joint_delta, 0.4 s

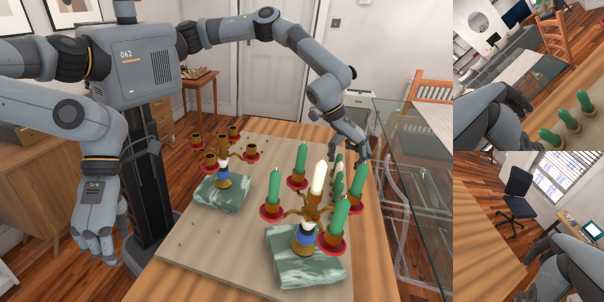R joints 63 94 -69 113 -121 75 -89, 520 -363 182, 0 0 -100, 66 -75 -1, 28, tips 16 16 123, 26 76 125, 6 43 75, -13 40 67. L joints 92 55 -110 65 -94 38 -129, 726 243 151, 1 0 -100, -98 -20 -1, 53, tips 17 -12 124, 27 -82 125, 6 -82 125, -13 -40 67. Torso joints 742. Base. Camera 869 -441 567, -57 63 -53, 75 67 -1

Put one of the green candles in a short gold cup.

R500499500499500500499499t501499500i500500500m500500500r500500500 L496497500495499494503501t500500500i500500500m500500500r500500500 B500500500
